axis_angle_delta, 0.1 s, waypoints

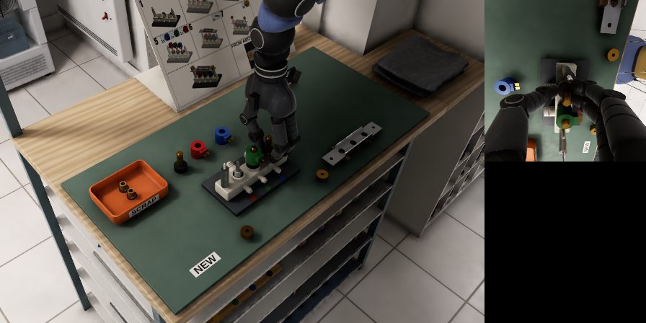R 721 -59 75, -6 2 -100, -99 9 7, 18, tips 0 -23 177, 15 18 178, -15 18 178. Base. Camera 297 534 785, 44 -54 -72, -75 -66 4

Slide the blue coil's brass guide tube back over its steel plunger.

position: 0.0 0.0 0.1; gripper: 2.2; thumb: 0.0 -0.2 0.0; index: 0.0 0.3 0.0; middle: 0.0 0.3 0.0
base: 0.0 0.0 0.0
